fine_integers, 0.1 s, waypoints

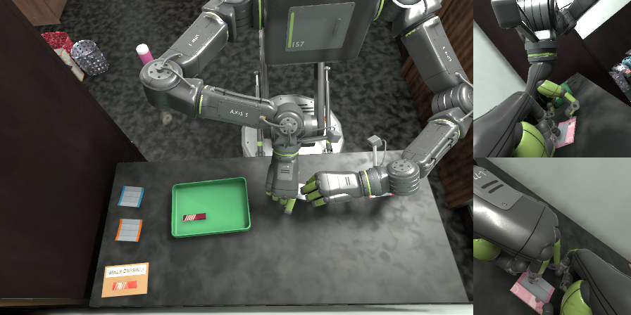R 504 -99 784, -2 2 -100, 99 -13 -2, 29, tips 16 16 107, 16 78 107, 6 44 74, -10 40 66, -21 39 60. L 505 -56 800, 2 -59 -80, -3 80 -59, 0, tips 21 -44 80, 18 -47 124, 6 -43 74, -10 -40 67, -22 -39 60. Base. Camera 754 -172 1512, -45 -8 -89, 0 100 -9
50382,-9913,78417,-23453,-20499,58,2936,1600,1646,10685,1592,7785,10738,628,4379,7427,-965,4014,6618,-2100,3887,5956,50505,-5570,80007,-613,29740,-9781,0,2116,-4393,8026,1767,-4710,12434,589,-4346,7417,-987,-4002,6651,-2240,-3855,5976,0,0,0

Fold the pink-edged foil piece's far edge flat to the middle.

49886,-9652,78163,-24052,-19508,337,2949,1642,1575,10699,1566,7766,10730,628,4376,7368,-968,4017,6634,-2071,3889,5957,50422,-5786,79398,146,29902,-9827,0,2076,-4494,8107,1765,-4722,12457,587,-4347,7410,-989,-4002,6642,-2239,-3855,5968,-12,-19,-3
